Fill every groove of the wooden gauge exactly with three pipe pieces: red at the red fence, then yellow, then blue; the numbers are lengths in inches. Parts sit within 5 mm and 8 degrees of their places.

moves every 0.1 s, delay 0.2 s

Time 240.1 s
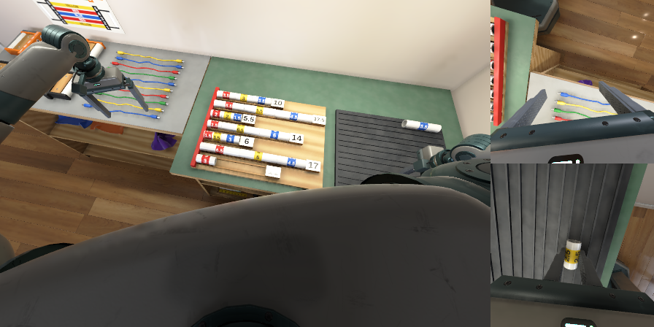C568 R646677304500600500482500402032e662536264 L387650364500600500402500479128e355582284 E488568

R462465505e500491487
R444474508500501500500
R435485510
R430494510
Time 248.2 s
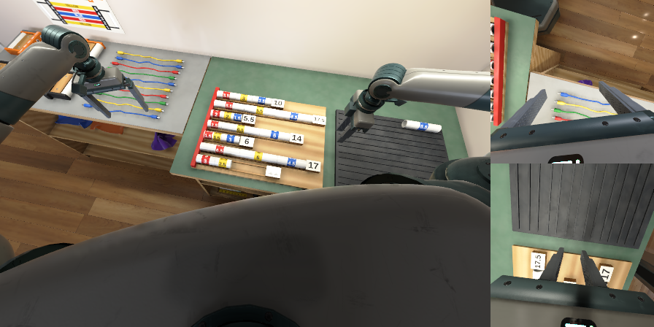C568 R597663347500600499482499402042e653560294 L387650363500600500402500479128e355582284 E488568

R571499513
R571499513
R571499514
R571498514
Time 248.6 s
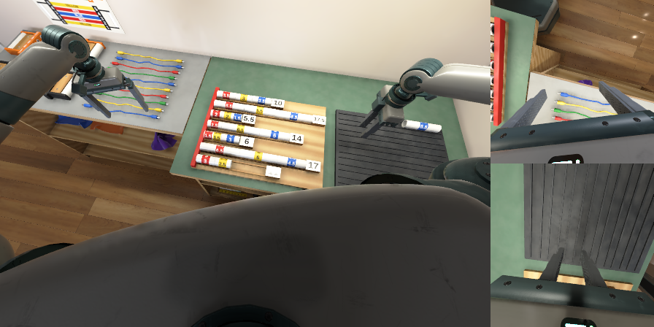C568 R620663352499600499482499402042e657555287 L387650363500600500402500479128e355582284 E488568

R571498514
R571498513
R571498513
R571498513
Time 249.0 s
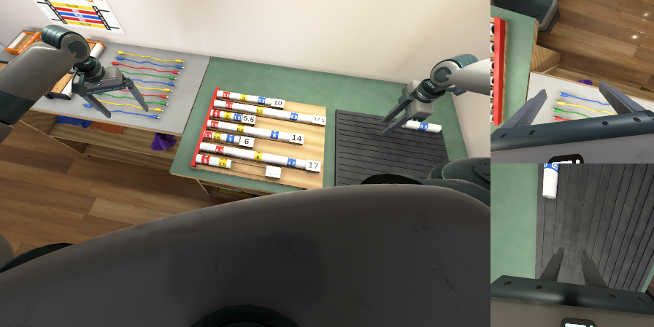C568 R644663357499600499481499402042e658553284 L387650364500600500402500479128e355582284 E488568

R570498513
R570499513
R569502513e489515524
R566506512
